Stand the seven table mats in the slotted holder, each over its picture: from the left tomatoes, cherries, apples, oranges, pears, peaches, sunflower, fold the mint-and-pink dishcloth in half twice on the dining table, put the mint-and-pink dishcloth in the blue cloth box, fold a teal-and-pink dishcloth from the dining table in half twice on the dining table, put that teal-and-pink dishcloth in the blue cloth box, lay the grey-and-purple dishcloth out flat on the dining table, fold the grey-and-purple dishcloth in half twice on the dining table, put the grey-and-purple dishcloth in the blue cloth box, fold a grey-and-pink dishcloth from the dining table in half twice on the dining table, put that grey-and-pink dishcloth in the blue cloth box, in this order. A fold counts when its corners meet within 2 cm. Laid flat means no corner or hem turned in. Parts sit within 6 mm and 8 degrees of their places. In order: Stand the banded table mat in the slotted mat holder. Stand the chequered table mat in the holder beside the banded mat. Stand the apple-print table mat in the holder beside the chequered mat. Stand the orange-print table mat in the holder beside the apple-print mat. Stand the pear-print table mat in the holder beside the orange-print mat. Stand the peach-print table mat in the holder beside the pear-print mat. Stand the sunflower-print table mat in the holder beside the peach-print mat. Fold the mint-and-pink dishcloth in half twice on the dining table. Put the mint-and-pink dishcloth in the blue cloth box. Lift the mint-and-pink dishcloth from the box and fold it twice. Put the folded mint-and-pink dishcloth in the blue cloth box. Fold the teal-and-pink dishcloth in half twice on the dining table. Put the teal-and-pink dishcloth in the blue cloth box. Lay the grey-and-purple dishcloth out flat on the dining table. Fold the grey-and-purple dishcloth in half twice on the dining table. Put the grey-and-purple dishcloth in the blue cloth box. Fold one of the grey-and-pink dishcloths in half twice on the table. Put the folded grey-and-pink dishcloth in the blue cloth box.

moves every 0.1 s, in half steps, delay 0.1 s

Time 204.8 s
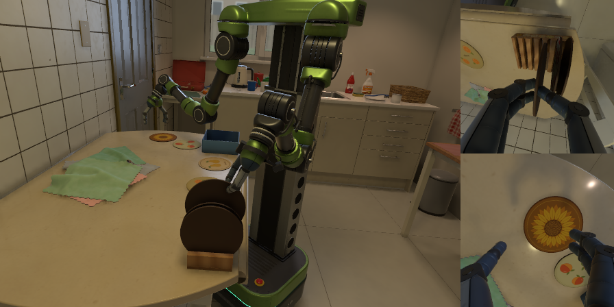C521 R397616662500600500585500552100t500441645i512558646m488558646e473590618 L505589416459590517489514402000t500507644i512492646m488492646e563591482

L502508498
L500514498
L498516496
L498516496
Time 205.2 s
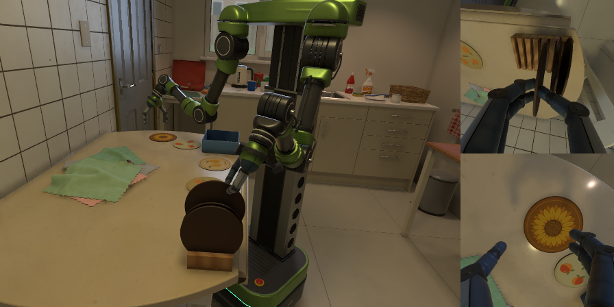C521 R397616662500600500585500552100t500441645i512558646m488558646e473590618 L505591416459590518489514402000t500507644i512492646m488492646e563591483

L500514496498498502500
hold
hold
L502500500500500500500
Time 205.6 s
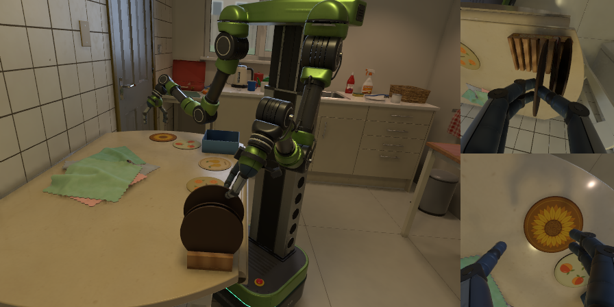C521 R397616661500600500585500552100t500441645i512558646m488558646e473590618 L504592415459590517489513401000t500507644i512492646m488492646e564592484

hold
hold
L502502498t500475486i500525485m500525485
L504504498
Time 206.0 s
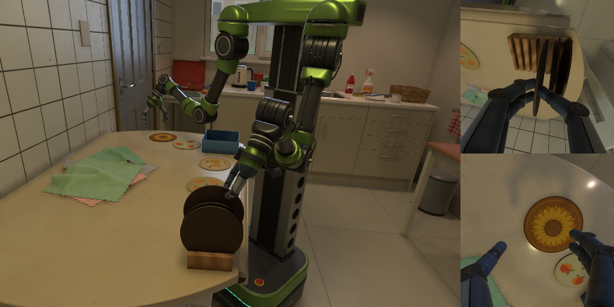C521 R397616661500600500585500552100t500441645i512558646m488558646e473590618 L504593415459590517489513401000t500507644i512492646m488492646e563591484

L504508500
L504510500
L502510500
L502510500
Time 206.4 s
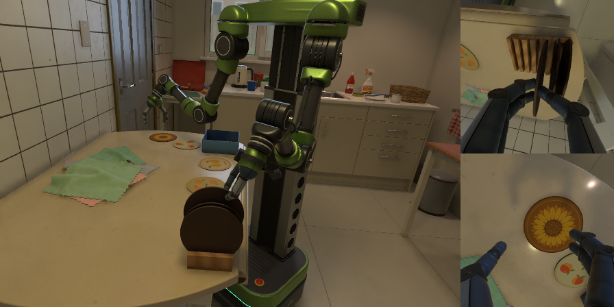C521 R397616662500600500585500552100t500441645i512558646m488558646e473590618 L504594415459590517489513401000t500507644i512493646m488492646e564592484

L502508500
L504506500
hold
hold
